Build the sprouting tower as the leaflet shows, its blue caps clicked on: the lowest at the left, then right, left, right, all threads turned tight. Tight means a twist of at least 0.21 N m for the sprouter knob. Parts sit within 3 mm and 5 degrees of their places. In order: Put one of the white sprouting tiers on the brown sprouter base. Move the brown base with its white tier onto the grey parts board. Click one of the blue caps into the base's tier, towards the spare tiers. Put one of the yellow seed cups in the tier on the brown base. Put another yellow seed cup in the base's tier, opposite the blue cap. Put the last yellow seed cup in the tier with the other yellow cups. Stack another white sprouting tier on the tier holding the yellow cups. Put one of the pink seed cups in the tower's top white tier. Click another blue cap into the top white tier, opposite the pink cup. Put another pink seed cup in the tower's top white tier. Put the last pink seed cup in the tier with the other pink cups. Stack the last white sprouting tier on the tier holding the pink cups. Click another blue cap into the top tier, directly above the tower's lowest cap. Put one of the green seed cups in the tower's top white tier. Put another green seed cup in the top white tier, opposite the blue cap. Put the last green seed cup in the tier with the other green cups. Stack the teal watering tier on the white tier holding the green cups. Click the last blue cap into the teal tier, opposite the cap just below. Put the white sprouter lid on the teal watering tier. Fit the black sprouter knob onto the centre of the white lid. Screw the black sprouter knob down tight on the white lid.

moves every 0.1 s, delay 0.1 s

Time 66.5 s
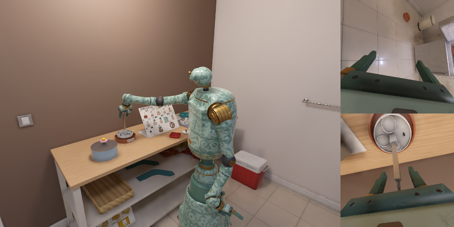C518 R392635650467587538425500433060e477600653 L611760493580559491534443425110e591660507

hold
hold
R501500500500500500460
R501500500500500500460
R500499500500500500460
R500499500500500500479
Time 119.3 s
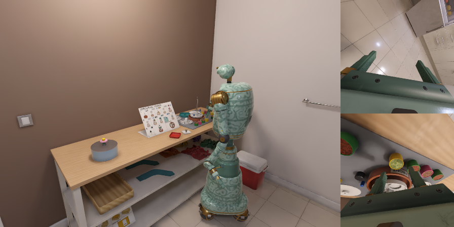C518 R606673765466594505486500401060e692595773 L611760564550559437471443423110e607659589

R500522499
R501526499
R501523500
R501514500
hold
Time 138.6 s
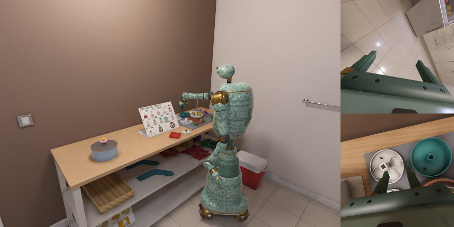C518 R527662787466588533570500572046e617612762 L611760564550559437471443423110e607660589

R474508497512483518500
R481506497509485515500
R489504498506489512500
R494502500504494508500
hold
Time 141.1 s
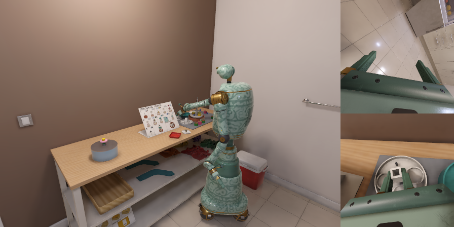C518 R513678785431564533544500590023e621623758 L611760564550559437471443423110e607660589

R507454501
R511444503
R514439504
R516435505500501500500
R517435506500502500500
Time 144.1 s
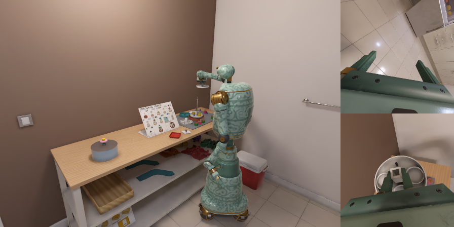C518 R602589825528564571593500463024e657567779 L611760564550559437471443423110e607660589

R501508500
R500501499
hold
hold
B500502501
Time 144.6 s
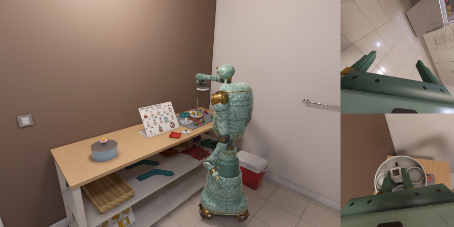C518 R603595826533564569590500457024e656568779 L611760564550559437471443423110e608660589

B500508504
B500516507
B500525511
B499533515
B499540519
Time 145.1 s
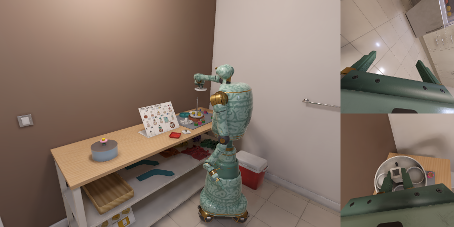C518 R592595817531564570591500460024e646568771 L608760555552559438473443422110e604660579

B499546521
B499550523
B498554525
B498557526
B498558527
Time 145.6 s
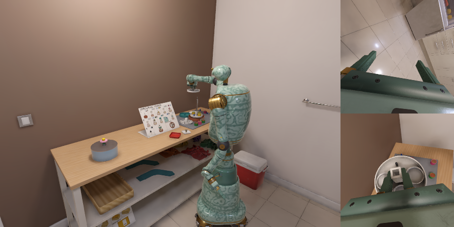C518 R567595792525564572594500467024e627568754 L603760533556559443479443421110e598660559

B498557526
B498556525
B499553524
B499548523
B499543520
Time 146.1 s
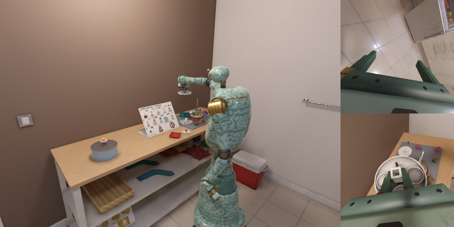C518 R538595759518564575597500476024e602568726 L599760504561560448487443419110e591660530

B499536516
B499528513
B500520510
B500512506
hold
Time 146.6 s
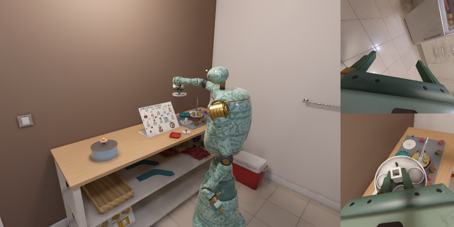C518 R525594740515564575598500481024e588568709 L598760489564560451491443418110e589660512

hold
hold
hold
hold
hold
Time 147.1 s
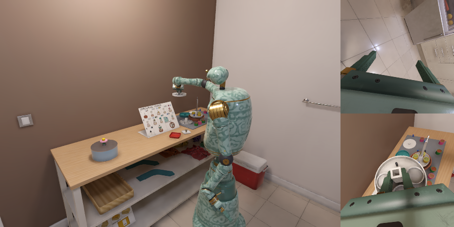C518 R524595740514564575598500481024e587568708 L598760489564559451491443418110e589660511

hold
R507496507500505500500
R514494514500511500500
R524497525500517500500e501489498
R532502534500521500500
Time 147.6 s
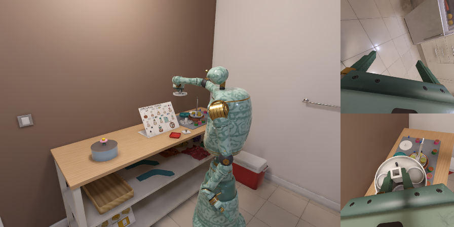C518 R528594744522564573596500471024e587567708 L598760489564559451491443418110e589660511

R537510539500523500500
R538518540500524500500
R535522537501522500500
R530523531501520500500
R522520522500516500500
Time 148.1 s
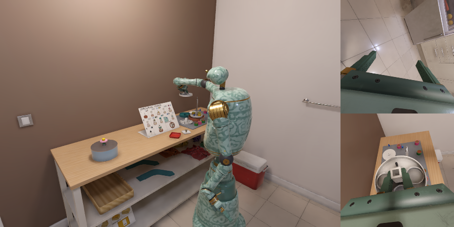C518 R548603765552565556573500431024e587570708 L598760489564559451491443418110e589660511

R514515514500511500500
R507508506
R502502501501501500500
hold
hold
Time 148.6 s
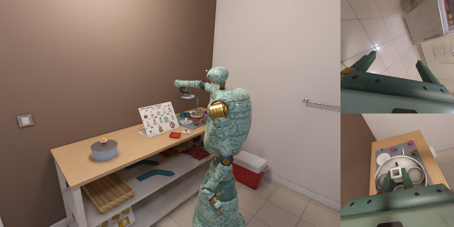C518 R552607769558564550566500425024e584572707 L598760489564559451491443418110e589660511

R508499505
R518499509
R526499512
R529499514
R530499515
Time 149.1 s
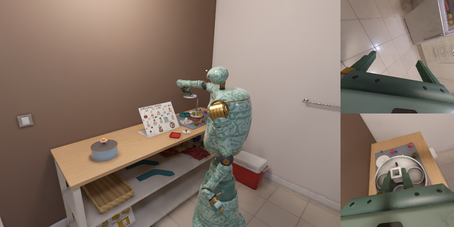C518 R560607773558564550566500425024e590573709 L598760489564559451491443418110e589660511

R529499514
R529499514
R529499514
R529502514
R526507512
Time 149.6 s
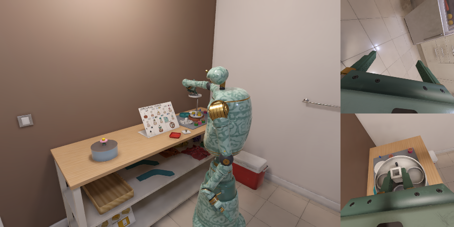C518 R576607781557565550566500425024e602575712 L598760489564559451491443418110e589660511

R516517507
R505526503
R500528500
R499528499
R500531499
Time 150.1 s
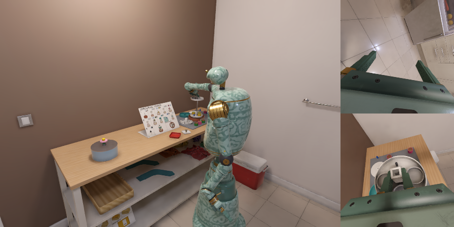C518 R581620784558564551566500425024e607580713 L598760489564559451491443418110e589660511

R500537499
R499541499499500500500
R499544499e489509499
R499547498e485510499
R499544498
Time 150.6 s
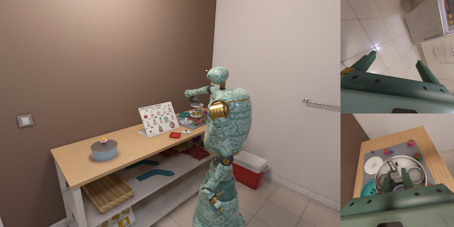C518 R582640784558564550566500425024e604584713 L598760489564559451491443418110e589660511

R499536498
R499526498
R499514498
hold
hold
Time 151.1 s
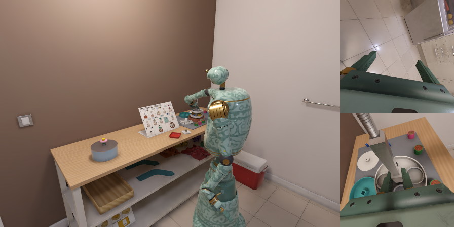C518 R582654784558564551566501425024e599590712 L598760489564559451491443418110e589660511

hold
R500500500500500500500
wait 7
R500500500500500500512
hold
hold
hold
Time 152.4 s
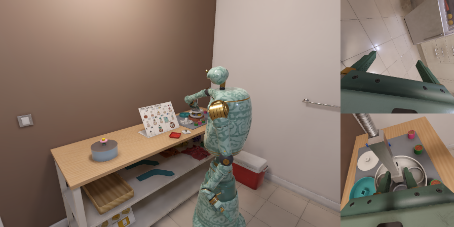C518 R582654784558564551566501425036e599590712 L598760489564559451491443418110e589660511

R498497498
R491493491499500500500
R485490483498501501500
R488490472496503504500
R493493461494507507524
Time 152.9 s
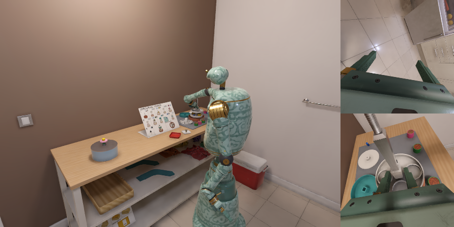C518 R577651779557566549565500424036e601587712 L598760489564559451491443418110e589660511

R499500450492514511500
R501509443491520513500
R503520442492523513500
R506529447494524512500
R512537458495523510500
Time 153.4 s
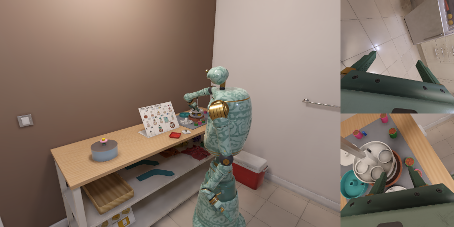C518 R577656752552582524540501408060e611586713 L598760489564559451491443418110e589660511

R517540471496520508500
R517535484498515506500
R513524493499509504500
R507512497499504502500
hold
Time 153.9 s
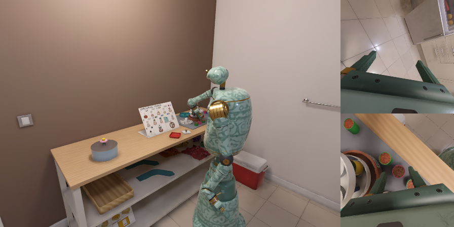C518 R584673741547588507514500401060e616589712 L598760489564559451491443418110e589660511

R500500500
hold
R500502500
R501512501
R501523501e488504500
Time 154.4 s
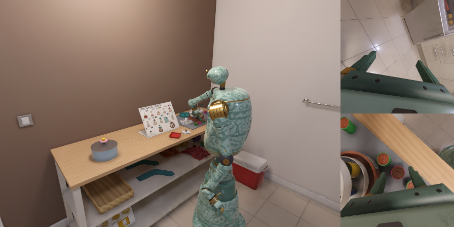C518 R584675741546588506513500401060e615589713 L598760489564559451491443418110e589660511

R501526501e485505500
R500522501
R500513499
hold
hold
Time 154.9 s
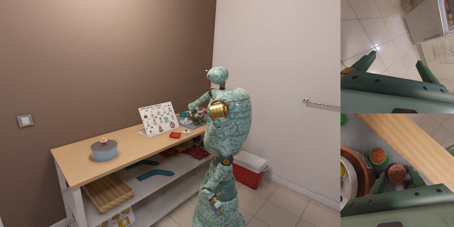C518 R584684742547588506513500401060e609592712 L598760489564559451491443418110e589660511

hold
R500500500500500500481
hold
hold
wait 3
R500499500500500500496
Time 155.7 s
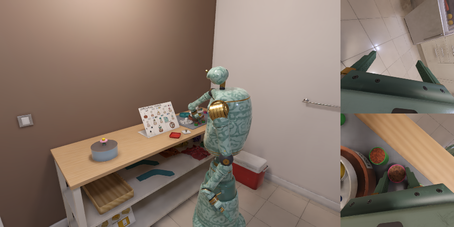C518 R584684741547588506513500401042e609592712 L598760489564559451491443418110e589660511

hold
R500497500
R500489501500499500500
R498479502500496500500
R494468504500491500500
R491460507500487500500
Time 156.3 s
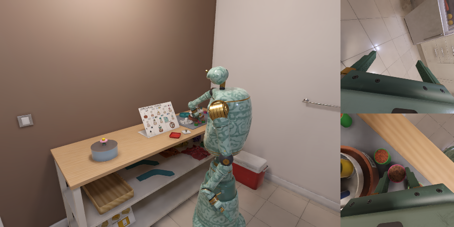C518 R583676743546589509520500402042e614589713 L598760489564559451491443418110e589660511

R489455512500485499500
R488454518500485499500
R487455526500486499500
R487459533500488499500
R488469540500489500500
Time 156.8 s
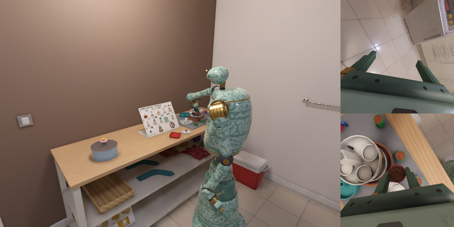C518 R577653754542588520544499410042e616585713 L598760489564559451491443418110e589660511

R489480544500489500500
R491491541501490500500
R493498534501491500500
R495501525501492500500
R496501517501494500500
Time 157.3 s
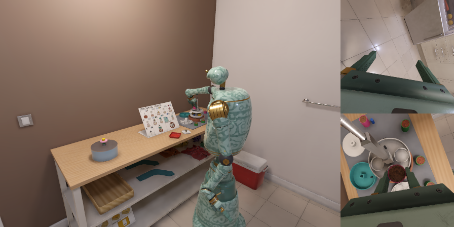C518 R572648773538589527559499419042e606585713 L598760489564559451491443418110e589660511

R498501509
hold
hold
R500501499
R499509499e495498500
R499518500e493502499
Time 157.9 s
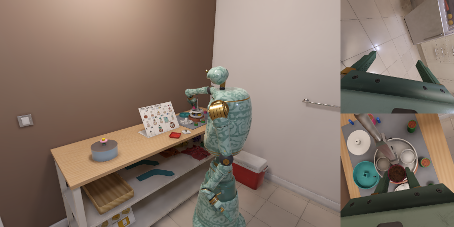C518 R572648775537588528561500421042e604585713 L598760489564559451491443418110e589660511

R499521500
R500520500
R500511500
R500503500
hold
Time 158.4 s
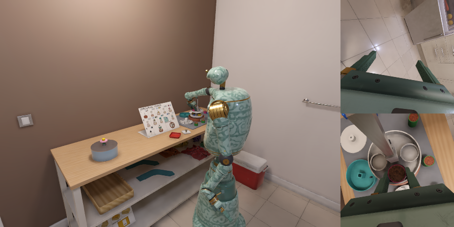C518 R571657775537588528561500420042e601588712 L598760489564559451491443418110e589660511

hold
R500500500500500500510
hold
hold
hold
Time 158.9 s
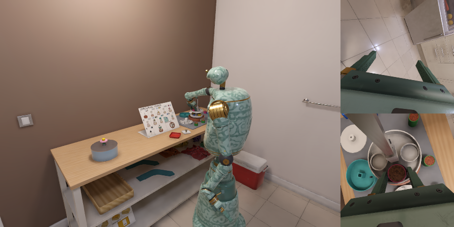C518 R571658775537588528561500420052e601588712 L598760489564559451491443418110e589660511

R501493499
R500482499
R497472491498502502500
R493466479496505506500
R489464467494507508479
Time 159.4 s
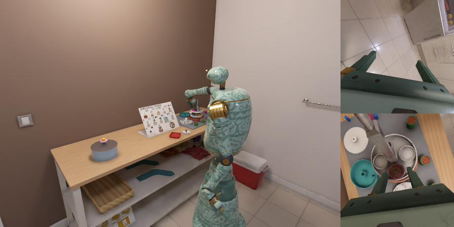C518 R570649773536590526559500419052e604585713 L598760489564559451491443418110e589660511

R487465459493508510500
R484468453493509510500
R483470450493509510500
R482474448493509511500
R482477446493510512500
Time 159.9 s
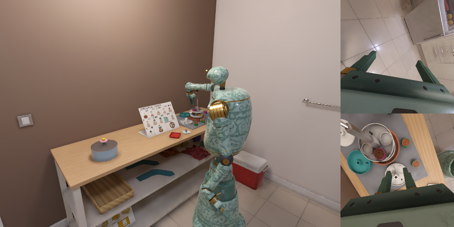C518 R562632750521597512547501412031e615581713 L598760489564559451491443418110e589660511

R482481447493510512500
R482486449494510512500
R484492456495509511500
R487497466495507510500
R492499478496505507500
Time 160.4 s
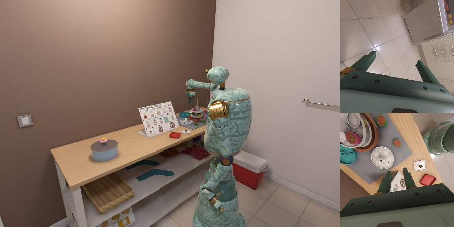C518 R553624723499600501531501405031e623581712 L598760489564559451491443418110e589660511

R496500490
hold
hold
hold
B500499500
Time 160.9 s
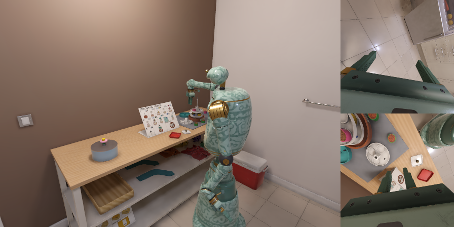C518 R552624721497600499529500404031e624581712 L598760489564559451491443418110e589660511

B499497500
B498494500
B496490500
B495486500
B494482500
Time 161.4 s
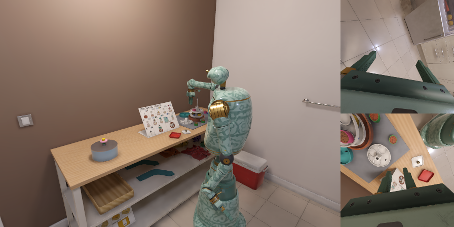C518 R554624723497600499529500404031e626581714 L600760491564559451491443418110e590660513

B493479500
B492476500
R501500500 B491473499
B490471499
B489468500
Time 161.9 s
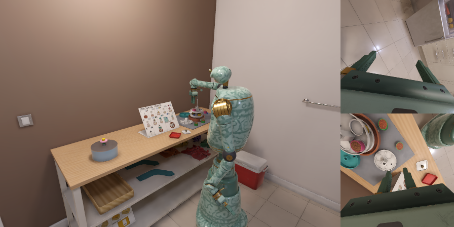C518 R563624735497600499528500404031e635581726 L609760503564559451491443418110e600660526

B488465500
B488463500
B487462499
B486460499
B486459499
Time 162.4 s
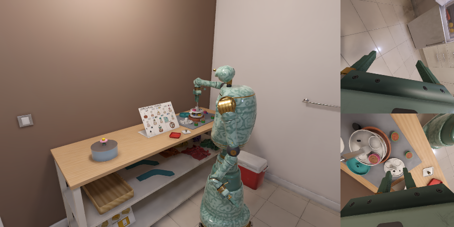C518 R574624750497600499528500404031e645581739 L620760518564559451491443418110e610660539

B486458500
B485457500
B485456500
B485456499
B485457499
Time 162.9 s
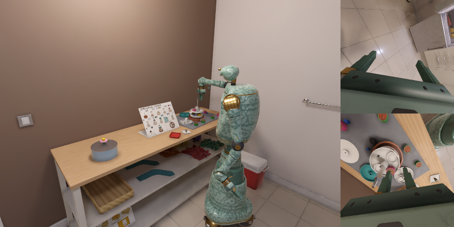C518 R589624770497600499528500404031e660581758 L635760537564559451491443418110e624660558

B486458499
B486458500
B486459500
B486460500
B487462499
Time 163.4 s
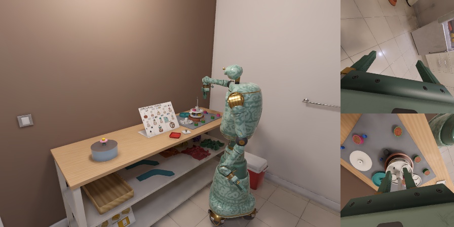C518 R604624789497600499528500404031e675581777 L649760556564559451491443418110e639660577

B488464499
B489467500
B489469500
B490471500
B491474499
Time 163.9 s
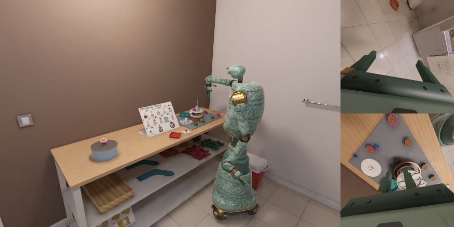C518 R617624805497600499528500404031e689581795 L662760573564559451490443418110e652660595

B493477499
B494481500
B494484500
B495487500
B497491500
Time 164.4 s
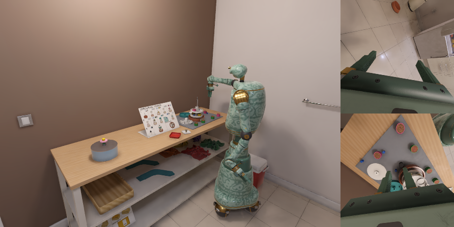C518 R624624813497600499528500404031e696581804 L668760581564559451490443418110e659660604

B498495500
hold
hold
hold
hold
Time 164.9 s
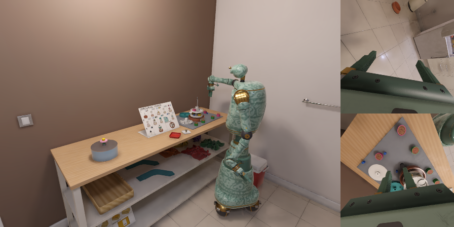C518 R624624814497600499528500404031e697581805 L669760582564559451490443418110e660660605

R499501500
R494505499500497502500
R487511499499495503500
R479521498498493504500
R474530498498491505500
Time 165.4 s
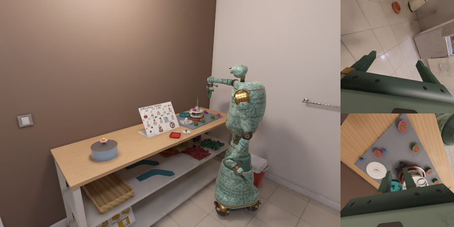C518 R619629814493600497534500406031e694581805 L669760582564559451490443418110e660660605

R472538498498491505500
R472542498498492505500
R471545497498492505500
R472546497498491505500
R473547497498492505500
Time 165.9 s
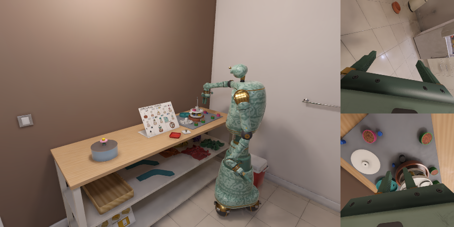C518 R604652813486599492549499413031e682585806 L669760582564559451490443418110e660660605

R474548497497492505500
R477545498497492505500e474514496
R481540498498493505500e475514496
R486530498499495504500
R490521498499497503500
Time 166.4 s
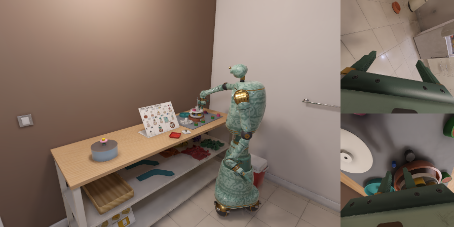C518 R593674812481597485560500420031e668592804 L669760582564559451490443418110e660660605

R495510500
R499504500500499500500
hold
R500499500500500500500
R500501500
R498509501
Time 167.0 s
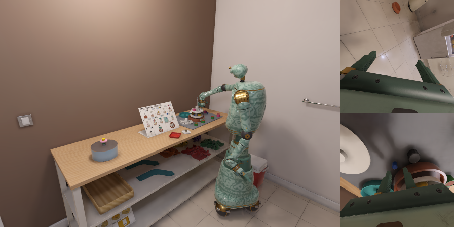C518 R591676812480597484561500421031e666594804 L669760582564559451490443418110e660660605

R497518502
R497522501
R499520500
R500512500
hold
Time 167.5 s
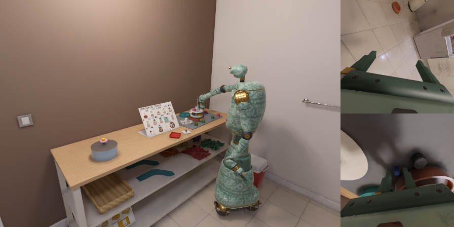C518 R590685813480597484561500421031e662599802 L669760582564559451490443418110e660660605

hold
hold
R500499499500500500468
hold
hold
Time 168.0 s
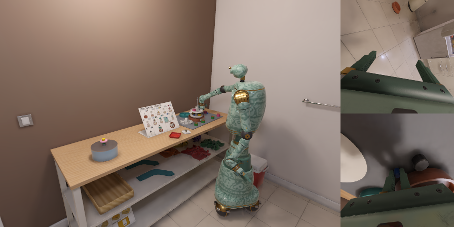C518 R590686813480597484561500421015e662599802 L669760582564559451490443418110e660660605

hold
R500495500
R501485499
R503473496500502500500
R506463492500504500500
R508456488500505500500
